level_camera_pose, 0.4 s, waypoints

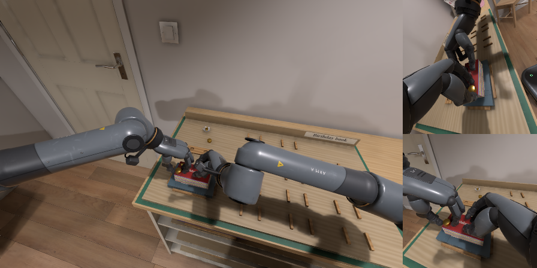R -12 465 325, -59 79 16, 26 0 96, 14, tips 17 32 124, 25 62 124, 6 62 125, -13 40 66. L -76 470 333, -1 100 -1, -99 -1 -16, 22, tips 17 -27 124, 25 -66 125, 6 -65 125, -13 -40 64. Base. Camera 558, 0 68 73, 100 0 0
R497616331441579516526500596014t500500500i500500500m500500500r500500500 L481618333499600499401499484022t500500500i500500500m500500500r500500500 B500500500

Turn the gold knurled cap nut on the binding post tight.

R497617331441579516526501596014t500501499i500499500m500503501 L481618333500600500432500426011i500508499m500507500r500500503
